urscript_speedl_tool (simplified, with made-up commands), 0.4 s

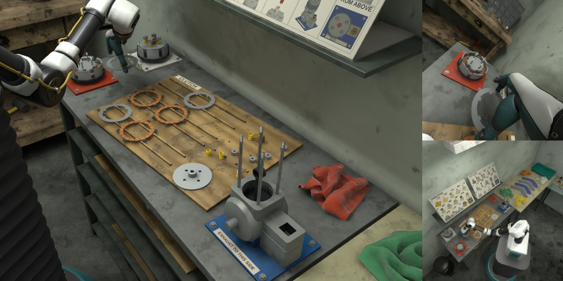R -298 640 1249, 1 100 8, -46 -6 88, 96, tips 15 -20 119, 23 112 122, 4 91 125, -14 124 114, -28 110 99. Base. Camera 759, 0 61 79, 100 0 0

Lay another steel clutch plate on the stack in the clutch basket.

speedl(in_tool([0.000, 0.003, 0.001, 0.00, 0.00, 0.00]), a=5)
rq_move(0)
set_thumb([0.000, 0.000, 0.000])
set_index([0.000, 0.000, 0.000])
set_middle([0.000, 0.000, 0.000])
set_ring([0.000, 0.000, 0.000])
set_little([0.000, 0.000, 0.000])
set_base([0.011, 0.034, 0.382])
